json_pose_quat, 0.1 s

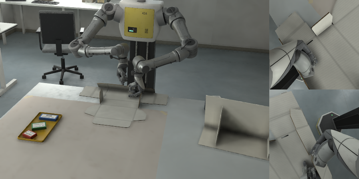R 511 -23 57, 64 38 -67, -58 -33 -74, 0, tips 22 47 87, 20 45 132, 7 47 80, -11 44 71. L 577 39 13, 0 -65 -76, -1 -76 65, 0, tips 23 -48 87, 19 -49 133, 7 -47 81, -11 -43 71. Base. Camera 2429 398 975, -89 -16 -44, -19 98 3
{"right": {"position": [0.511, -0.023, 0.057], "rotation": [0.354, -0.791, 0.457, -0.200], "gripper": 0.000, "thumb": [0.022, 0.047, 0.087], "index": [0.020, 0.045, 0.132], "middle": [0.007, 0.047, 0.080], "ring": [-0.011, 0.044, 0.071]}, "left": {"position": [0.577, 0.039, 0.013], "rotation": [0.346, 0.938, -0.004, 0.000], "gripper": 0.000, "thumb": [0.023, -0.048, 0.087], "index": [0.019, -0.049, 0.133], "middle": [0.007, -0.047, 0.081], "ring": [-0.011, -0.043, 0.071]}, "base": [0.000, 0.000, 0.000]}

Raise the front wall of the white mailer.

{"right": {"position": [0.485, -0.023, 0.066], "rotation": [0.354, -0.791, 0.457, -0.201], "thumb": [0.022, 0.048, 0.087], "index": [0.019, 0.046, 0.132]}, "left": {"position": [0.575, 0.040, 0.008], "rotation": [0.346, 0.938, -0.004, -0.002], "index": [0.016, -0.063, 0.137], "middle": [0.006, -0.048, 0.082]}}
